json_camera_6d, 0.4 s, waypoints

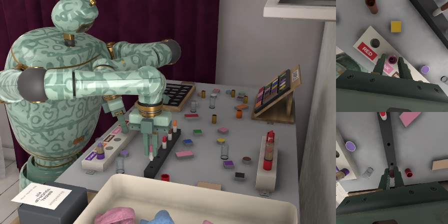R -49 113 1053, 0 92 39, 98 8 -20, 12. L -153 52 1275, 25 87 43, 24 38 -89, 34. Base. Camera 590, 0 -92 -39
{"right": {"position": [-0.049, 0.113, 1.053], "rotation": [0.218, -0.378, 0.900, 0.976, 0.085, -0.201], "gripper": 0.012}, "left": {"position": [-0.153, 0.052, 1.275], "rotation": [0.936, -0.332, 0.114, 0.242, 0.376, -0.895], "gripper": 0.034}, "base": [0.000, 0.000, 0.000]}

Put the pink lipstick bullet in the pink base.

{"right": {"position": [-0.049, 0.107, 1.053], "rotation": [0.218, -0.378, 0.900, 0.976, 0.084, -0.202], "gripper": 0.010}, "left": {"position": [-0.151, 0.040, 1.271], "rotation": [0.936, -0.333, 0.113, 0.242, 0.376, -0.894], "gripper": 0.034}, "base": [0.000, 0.000, 0.000]}
